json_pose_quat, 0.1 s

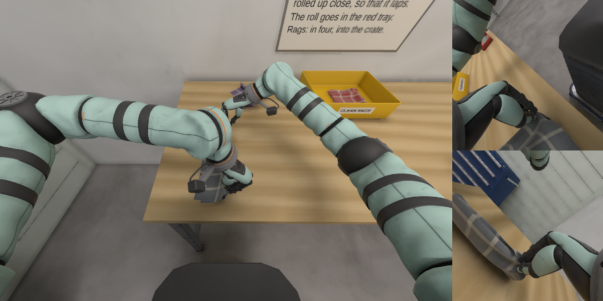R 595 -5 80, 0 22 -97, 1 97 22, 0, tips 12 28 105, 18 40 105, 4 40 106. L 348 -14 76, 0 25 -97, 0 97 25, 0, tips 11 -32 104, 18 -39 105, 3 -39 106. Base. Head 0 42. Camera 166 0 470, 61 0 -79, 0 -100 0
{"right": {"position": [0.595, -0.005, 0.080], "rotation": [0.000, 0.003, 0.994, 0.112], "gripper": 0.000, "thumb": [0.012, 0.028, 0.105], "index": [0.018, 0.040, 0.105], "middle": [0.004, 0.040, 0.106]}, "left": {"position": [0.348, -0.014, 0.076], "rotation": [0.000, 0.000, -0.992, -0.125], "gripper": 0.000, "thumb": [0.011, -0.032, 0.104], "index": [0.018, -0.039, 0.105], "middle": [0.003, -0.039, 0.106]}, "base": [0.000, 0.000, 0.000], "head": [0.001, 0.734]}

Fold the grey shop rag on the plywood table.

{"right": {"position": [0.595, -0.018, 0.068], "rotation": [0.002, 0.002, 0.990, 0.139], "thumb": [0.016, 0.061, 0.090], "index": [0.015, 0.022, 0.095], "middle": [0.004, 0.029, 0.099]}, "left": {"position": [0.347, -0.027, 0.064], "rotation": [-0.002, -0.001, -0.988, -0.156], "thumb": [0.016, -0.058, 0.091], "index": [0.015, -0.022, 0.095], "middle": [0.004, -0.029, 0.100]}, "head": [0.001, 0.732]}
